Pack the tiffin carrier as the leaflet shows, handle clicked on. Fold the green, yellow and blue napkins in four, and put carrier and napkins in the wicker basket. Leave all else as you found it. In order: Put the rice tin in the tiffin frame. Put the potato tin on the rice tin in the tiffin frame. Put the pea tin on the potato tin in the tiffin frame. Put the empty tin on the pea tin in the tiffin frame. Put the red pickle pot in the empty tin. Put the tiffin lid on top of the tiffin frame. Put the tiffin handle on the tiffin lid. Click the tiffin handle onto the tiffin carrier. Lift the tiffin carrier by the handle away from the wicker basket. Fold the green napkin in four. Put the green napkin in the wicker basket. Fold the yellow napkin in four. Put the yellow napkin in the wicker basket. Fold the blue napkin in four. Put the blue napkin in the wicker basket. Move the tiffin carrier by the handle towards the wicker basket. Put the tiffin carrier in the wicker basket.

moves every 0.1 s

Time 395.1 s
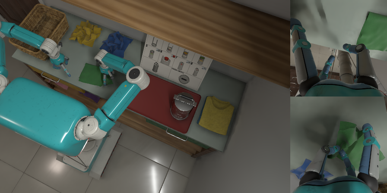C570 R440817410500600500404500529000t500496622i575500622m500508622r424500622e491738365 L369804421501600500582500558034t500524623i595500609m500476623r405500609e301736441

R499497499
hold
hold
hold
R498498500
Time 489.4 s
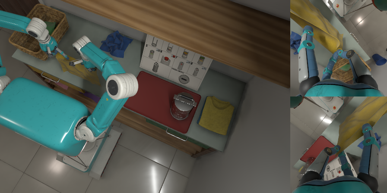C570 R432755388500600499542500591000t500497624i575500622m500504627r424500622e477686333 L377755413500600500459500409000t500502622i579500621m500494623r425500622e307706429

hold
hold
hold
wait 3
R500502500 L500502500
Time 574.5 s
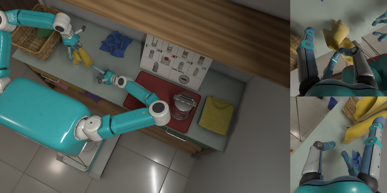C570 R431795398424547545550500586025t500480623i592500612m500519623r407500611e516743322 L401762425500600500599500484000t500510621i575500622m500497622r424500621e329711430

R497499501500501500500i504500496 L500499499500493500500
R497500502 L500499499500493500500
R497500502 L500499499501493500500
R498499502 L499498499501493500500
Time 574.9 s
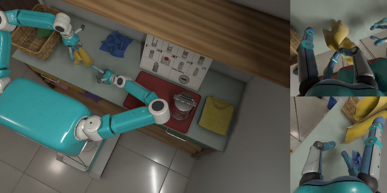C570 R430795399424547545551500586025t500480623i592500612m500519623r407500611e515743324 L402762425500600501600500495000t500510621i575500622m500497622r424500621e329710430

R498499501 L499498499500493500500
R497500501 L499498499500493500500
R497500502500501500500 L500498499500493500500t500478484
R497499502 L500498499500493500500
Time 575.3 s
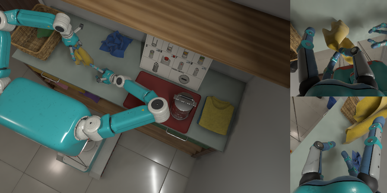C570 R429795400424547546552500585025t500480623i592500612m500519623r407500611e515742326 L401762425500600500600500506000t500510621i575500622m500497622r424500621e329709430

R497499501 L500499499500493500500
R497499501 L500499499500493500500
R497500502 L500498499500493500500
R497500502500501500500 L499498499500493500500
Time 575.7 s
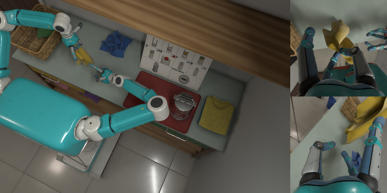C570 R428796401425547546552500585025t500480623i592500612m500519623r407500611e514742328 L402762425500600500599500516000t500510621i575500622m500497622r424500621e329709429

R497499502 L499499499500493500500
R497499501 L499499499500493500500
R497499501 L500498499500493500500
R497500502 L500498499500493500500
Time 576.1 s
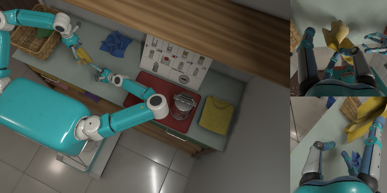C570 R427796402425547546553500585025t500480623i592500612m500519623r407500611e514741330 L402762425500600500596500527000t500510621i575500622m500497622r424500621e329708429

R497500502 L500498499500493500500
R497499501500501500500 L499498499500493500500
R498499501 L499498499500494500500
R498499501 L499499499501496500500
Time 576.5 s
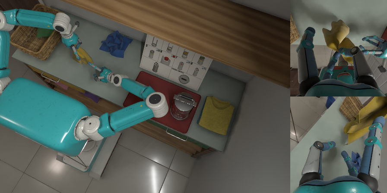C570 R426796403425547547553500585025t500480623i592500612m500519623r407500611e513740331 L401762425500600500593500536000t500510621i575500622m500497622r424500621e329708429

R498499501 L500499500501497500500
L500498500500497500500
hold
L499499499500499500500
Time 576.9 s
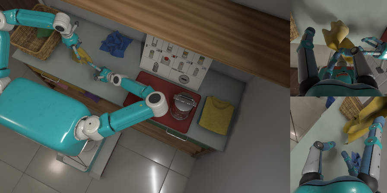C570 R426796403425547547553500584025t500480623i592500612m500519623r407500611e513740332 L401762425500600500592500539000t500510621i575500622m500497622r424500621e329707428

L500499499
hold
hold
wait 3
R499499500500501501500
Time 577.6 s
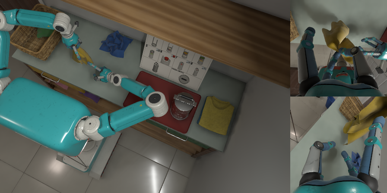C570 R426796403425547547553500585025t500480623i592500612m500519623r407500611e513740332 L402762425500600500592500539000t500510621i575500622m500497622r424500621e329707428

R497499501499501502500
R496499502498501503500
R496499503497502504500
R495499504497503505500
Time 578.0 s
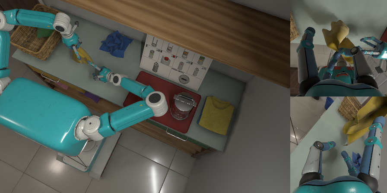C570 R424797404424545547555505583025t500480623i592500612m500519623r407500611e513742333 L402762425500600500592500539000t500510621i575500622m500497622r424500621e329707428

R494499505496503505500
R494499505496503505500
R494499505496503506500
R494500504495503506500
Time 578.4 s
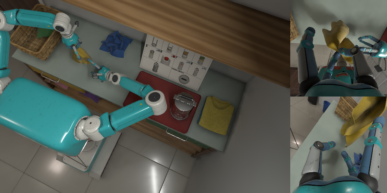C570 R422797407423541548558515580025t500480623i592500612m500519623r407500611e512746336 L402762425500600500592500539000t500510621i575500622m500497622r424500621e329707428

R494500504495503506500
R493499505496503506500
R493499505496503506500
R494499505496503506500
